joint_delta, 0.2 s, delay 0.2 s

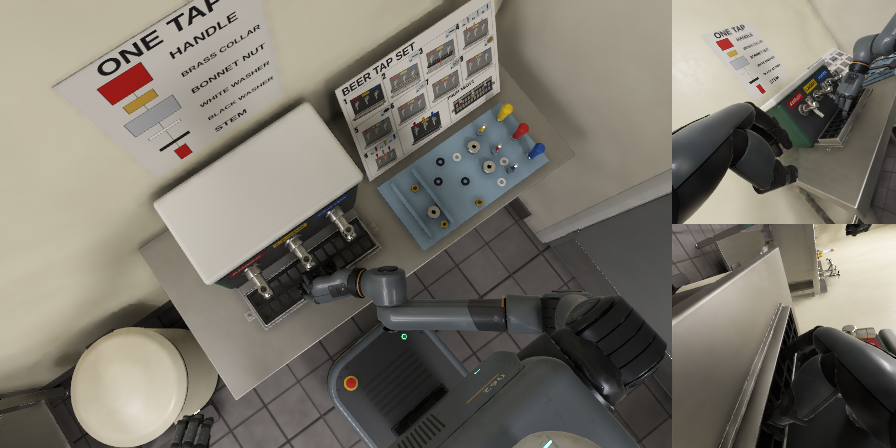R joints -6 20 -51 89 -12 -15 -25, 440 0 833, 63 -3 -78, 18 98 11, 40, tips 18 8 124, 27 86 125, 6 44 74, -13 40 66. L joints -40 41 9 93 -49 58 69, 330 371 976, 37 -39 -84, -61 59 -54, 22, tips 17 -27 123, 25 -66 124, 6 -66 125, -14 -66 121. Torso joints 842. Base. Camera 316 44 2107, 15 -13 -98, -65 -76 0

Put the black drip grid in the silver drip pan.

R484545486575513459512484t500513499i499486499m500500497r500500497 L499500500501500500500501t500501500i500500500m500500500r500500500 B500500500
